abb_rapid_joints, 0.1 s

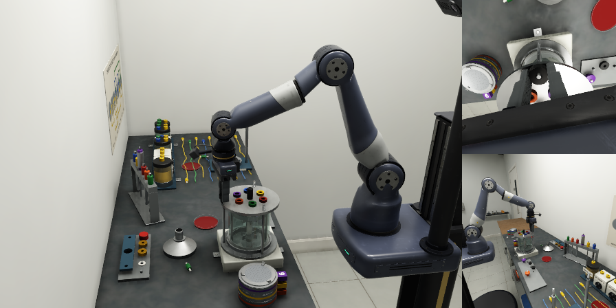R joints 6 33 81 0 66 166, 525 -49 1067, 0 0 -100, 13 -99 0, 25. Torso joints 582. Base. Camera 673 1135 1713, -13 -91 -39, -99 14 0
MoveAbsJ [6.1,33.3,81.4,0.1,65.5,166.1], vmax, fine, tool0;
g_MoveTo 25.2;
Set_torso [582.1];
Set_base [0.0,0.0,0.0];

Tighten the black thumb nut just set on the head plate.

MoveAbsJ [6.1,33.1,81.7,-0.2,65.0,166.8], vmax, fine, tool0;
g_MoveTo 19.3;
Set_base [0.1,0.1,0.0];
